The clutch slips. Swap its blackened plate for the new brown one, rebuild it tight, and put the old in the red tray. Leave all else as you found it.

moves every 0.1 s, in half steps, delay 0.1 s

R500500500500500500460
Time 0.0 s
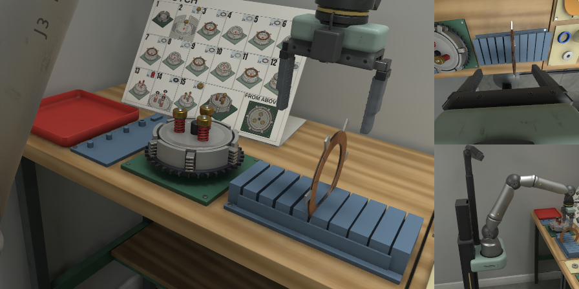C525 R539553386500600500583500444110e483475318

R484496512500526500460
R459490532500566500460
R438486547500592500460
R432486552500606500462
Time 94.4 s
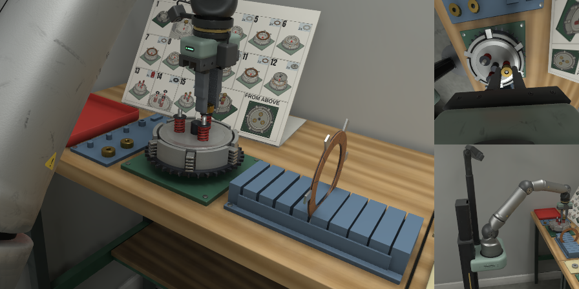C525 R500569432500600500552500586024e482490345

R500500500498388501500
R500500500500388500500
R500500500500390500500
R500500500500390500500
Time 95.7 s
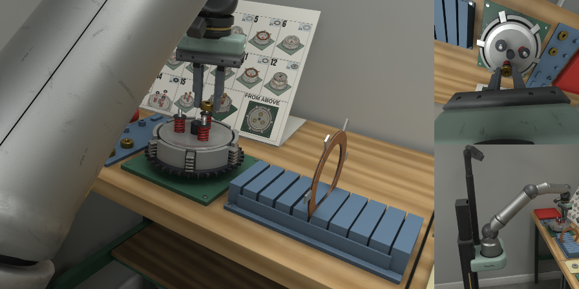C525 R500568432500600500402500521024e495495342

R500490500
R497482502500506500500
R486476508500542500500
R472476516500584500500
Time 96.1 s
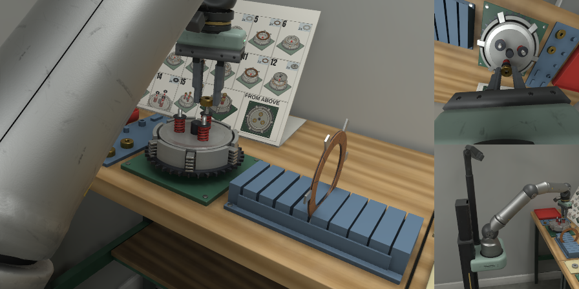C525 R500565432500600500404500528024e494494342

R456484522500602500500
R447496529500608500500
R442506532499610498500
R439512532499610498500
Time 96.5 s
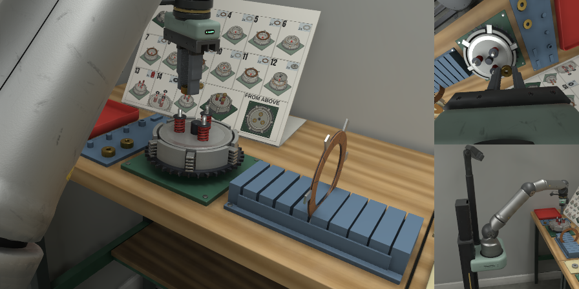C525 R490563438500600500452500588024e486494347

R439518532500610500500
R445522530501608502500
R454530526500608500500
R461536521500610500500
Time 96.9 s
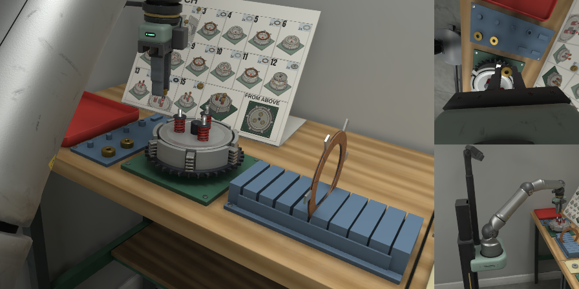C525 R477567444500600500534500594024e475497354

R467546516500610500500
R475552513500610500500
R484558509500610500500
R491562504500606500500
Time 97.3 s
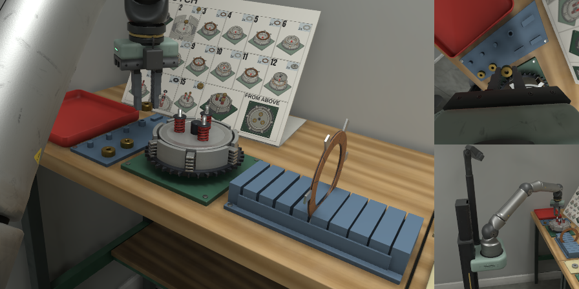C525 R470578448500600500593500537024e468500359

R497560502500594500500
R498552501500576500500
R500538500500544500500
R500524500
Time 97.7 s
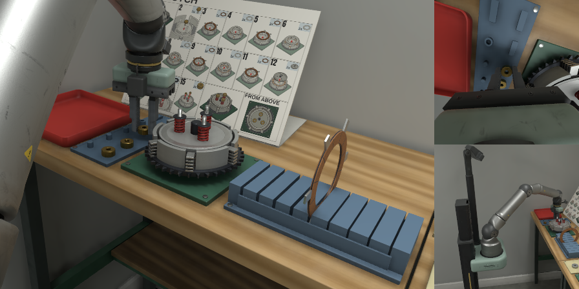C525 R469591449500600500596500473024e463504363

R500512500500502500500
R500504500
hold
hold
R500500500500500500510
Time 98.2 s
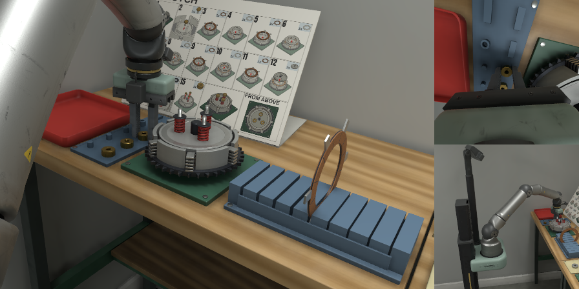C525 R469593449500600500595500470024e463505363

R500500500500500500506
hold
R500500500
R500480500503504498500
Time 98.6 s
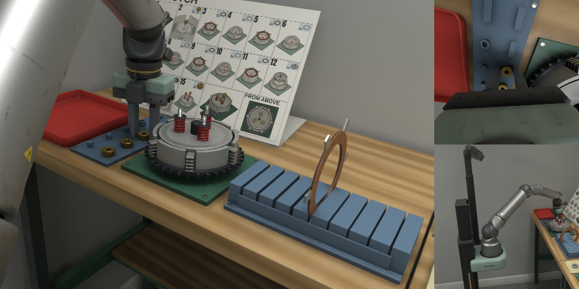C525 R469593449500600500595500470030e463505363

R501444502506508495500
R505416496511512495500
R511406492513514493500
R522410476513516493500
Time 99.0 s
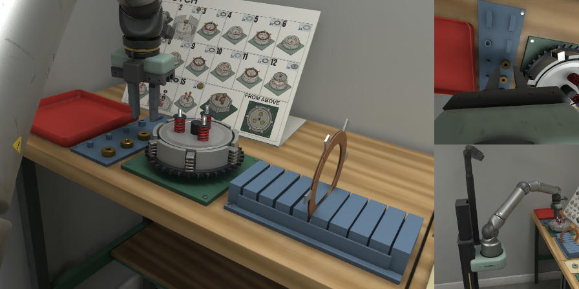C525 R470579448504600506593499463030e461499359

R537422459513516493500
R551442441514516492500
R558464430514516492500
R557488432514516495500
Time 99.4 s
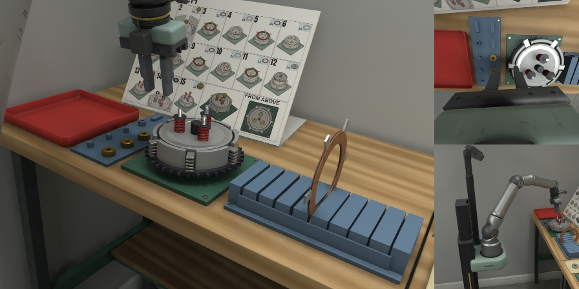C525 R479564438510598516588498452030e460485344

R551512441512514496500
R535526460509510496500
R514530482
R502528496
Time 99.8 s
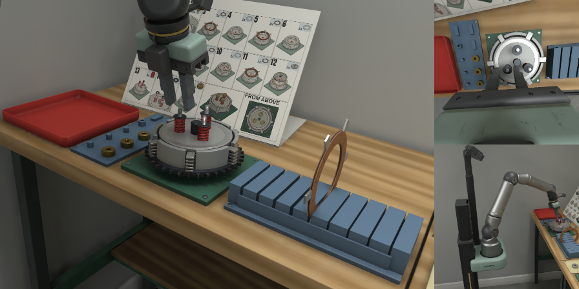C525 R489567426515596523583500444030e461476331

R500526500
R500520500500502500500
hold
hold
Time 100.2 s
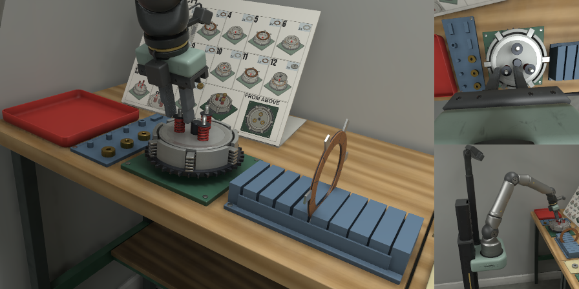C525 R489572426515596523582500443030e461477333

hold
R500500500500500500470
hold
hold
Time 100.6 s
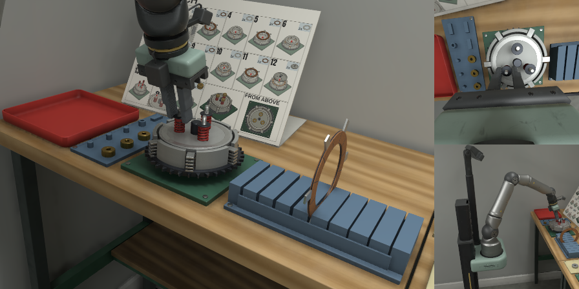C525 R489572426515596523582500443022e461477333

hold
R500488500
R500468500
R493456517
R484458549
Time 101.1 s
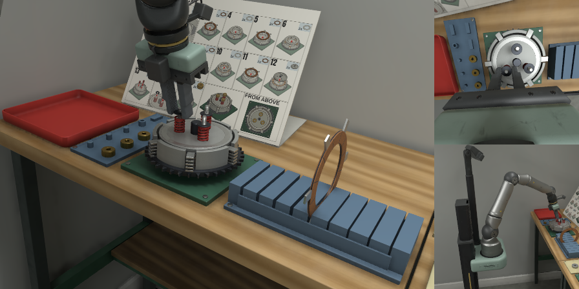C525 R489568426516596523582500443022e461477332

R475474578
R470494591
R467506598
R467512598
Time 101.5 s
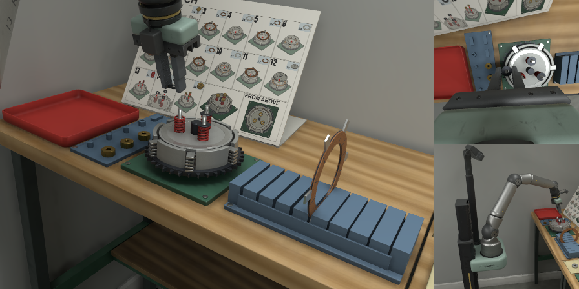C525 R484562441515596522582500443022e460483342

R467516598
R469522597
R473536589
R479554572
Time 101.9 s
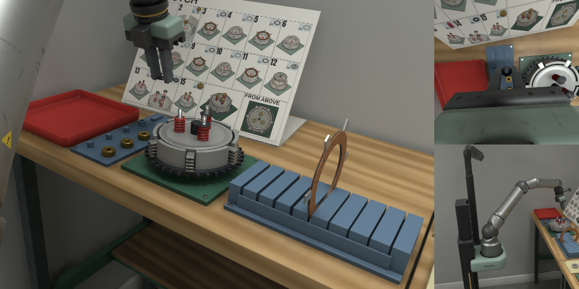C525 R477566463515596522582500443022e459501361

R483566552
R490572530
R497568512
R500562503
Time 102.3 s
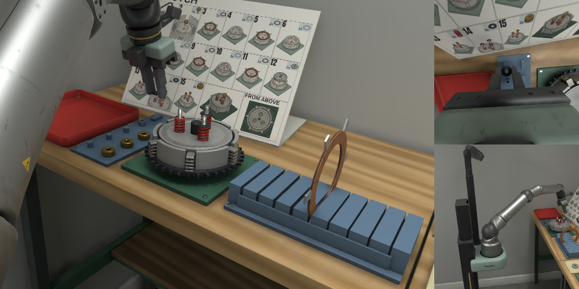C525 R473580475515596522582500443022e458519372

R500550500
R500534500
R502518499
R500506500
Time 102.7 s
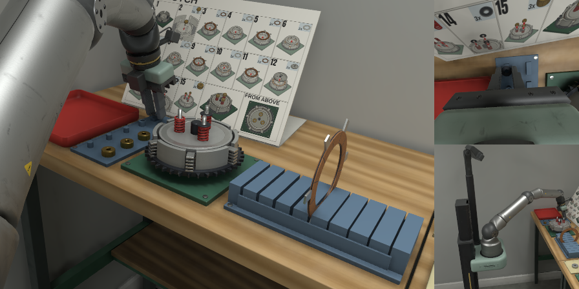C525 R473592475516596523582500443022e457521373

R500502500
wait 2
R500502500500500500510
R500502500500500500508
hold
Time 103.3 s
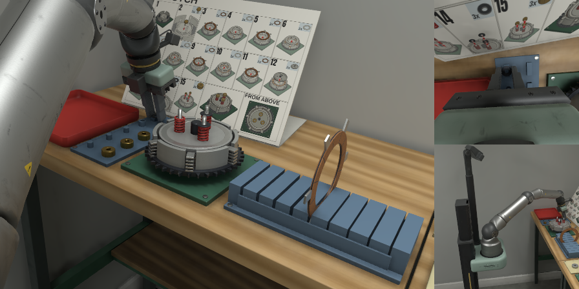C525 R473592475516596523582500443032e457521373

hold
R500480500498500501500
R499446498497500502500
R503420493495500504500
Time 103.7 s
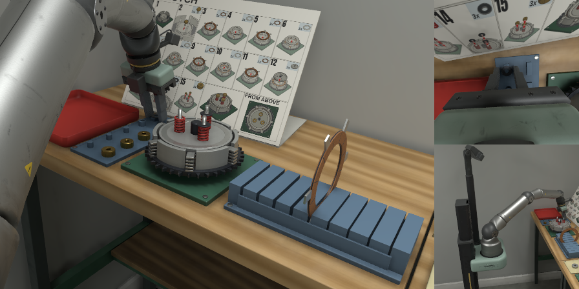C525 R473591475515596522582500443030e457521373

R507410485492500506500
R514418468492500506500
R523430446492500506500
R534446428489500505500
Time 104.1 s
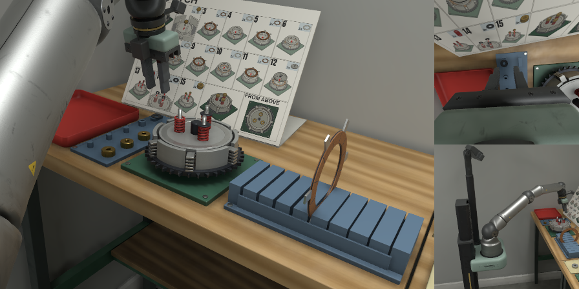C525 R474573472512598517582500443030e460517371

R540470419489500505500
R541484413492500506500
R541488411494500505500
R543490412494500505500
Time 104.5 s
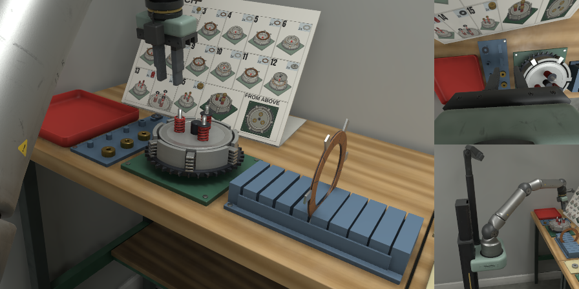C525 R482564454507599511582500443030e464499358

R543490412492500506500
R543492412491500504500
R543494412491500504500
R538504420492500506500
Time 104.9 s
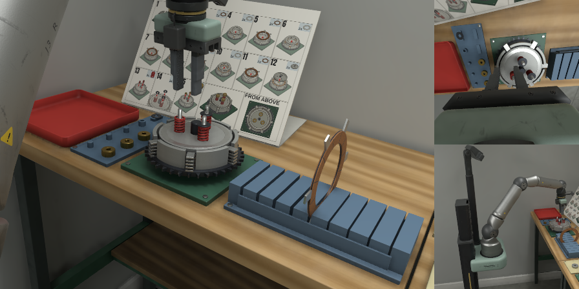C525 R492563434504600506583500443030e468486345

R534522431492500506500
R521538455
R509546481496500501500
R502538496
